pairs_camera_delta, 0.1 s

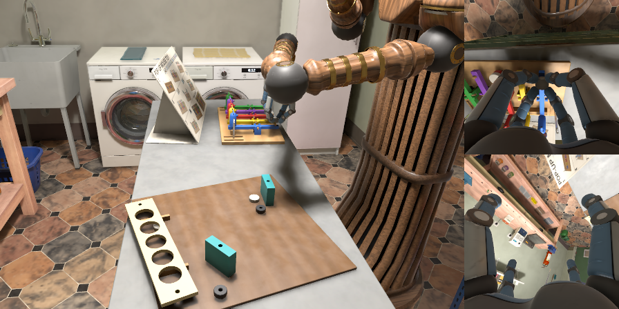R -200 -597 1124, -57 79 22, 26 43 -87, 195, tips 0 -110 179, 109 0 179, 0 109 179, -109 0 179. L 173 -146 1425, -7 87 49, 76 37 -54, 26, tips 0 24 177, 22 -1 177, 0 -21 177, -22 -1 177. Base. Camera 611, 3 -89 -46

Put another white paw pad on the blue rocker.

R: position x=+0 y=+0 z=+0 middle middle_x=+0 middle_y=+0 middle_z=+0 ring ring_x=+0 ring_y=+0 ring_z=+0 | L: position x=+0 y=+11 z=+6 rotation rx=+0.7 ry=-0.2 rz=+0.3 grip=-15 thumb thumb_x=+0 thumb_y=-4 thumb_z=-2 index index_x=-8 index_y=-1 index_z=-3 middle middle_x=+0 middle_y=+5 middle_z=-2 ring ring_x=+8 ring_y=-1 ring_z=-4 | base forward=+0 left=+0 turn_left=+0.0
